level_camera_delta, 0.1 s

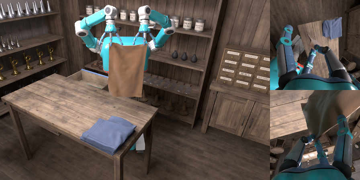R -153 418 1346, 2 95 -31, 7 -31 -95, 0, tips 0 -8 126, 76 0 122, 0 5 127, -75 0 122. L 79 414 1364, 3 95 -31, 8 -31 -95, 0, tips 0 5 125, 75 0 122, 0 -3 127, -75 0 122. Base. Camera 1774, 2 50 86, 100 -3 0

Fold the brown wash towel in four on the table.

R500500500500500500501t500533475i500500500m500455461r500500500 L500500500t500470476i500500500m500544461r500500500 B500500500
